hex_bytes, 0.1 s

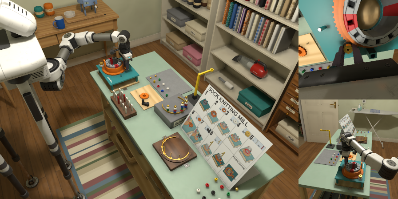R -157 982 1341, 0 100 0, -50 0 87, 23. Base. Camera 1083, 0 69 72, 100 0 0

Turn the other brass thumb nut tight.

800800800800800800A6D800800800
